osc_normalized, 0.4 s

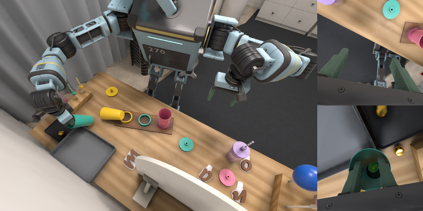R 583 -328 105, -7 5 -100, -46 -89 -1, 29. L 382 304 293, 0 0 -100, 0 -100 0, 80. Base. Camera 815 146 814, -53 -12 -84, -28 96 4

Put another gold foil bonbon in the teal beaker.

[0.145, -0.300, -0.101, -0.009, -0.019, -0.002, 0.33, 0.000, 0.000, 0.000, 0.000, 0.000, 0.000, -0.45, 0.004, -0.002, 0.000]
